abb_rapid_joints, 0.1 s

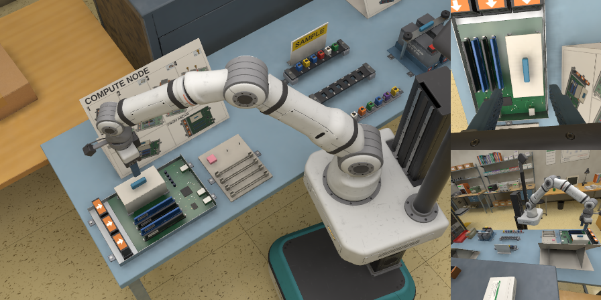R joints 22 41 78 0 62 -36, 645 -240 205, -1 0 -100, 24 -97 0, 60. Torso joints 585. Base. Camera 578 657 1558, -13 -52 -84, -94 33 -6
MoveAbsJ [22.3,40.8,77.9,-0.2,61.5,-36.2], vmax, fine, tool0;
g_MoveTo 60.0;
Set_torso [585.0];
Set_base [0.0,0.0,0.0];

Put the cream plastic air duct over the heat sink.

Stop;
